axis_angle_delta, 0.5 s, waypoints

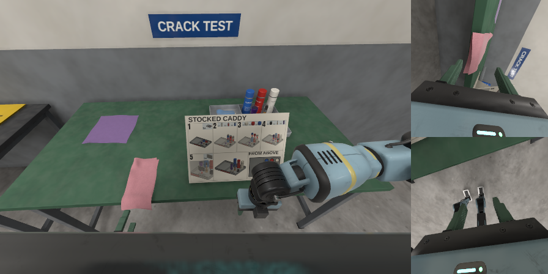R 276 -149 103, 1 1 -100, 1 -100 -1, 59. L 269 278 26, 97 4 -22, 22 0 98, 74. Base. Head 0 46. Camera 94 0 642, 70 0 -72, 0 -100 0

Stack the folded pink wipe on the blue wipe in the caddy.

right position: 0.0 0.0 0.0
left position: -0.3 -0.1 -2.0; rotation: 0.01 -1.00 -0.07 11.7
head: -0.1 0.0
